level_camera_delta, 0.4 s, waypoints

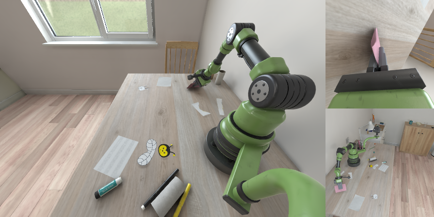R 221 378 657, -28 83 48, -40 -56 72, 2. Camera 412, 0 68 74, 100 0 0

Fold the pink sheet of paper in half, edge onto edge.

R500499506511501504530
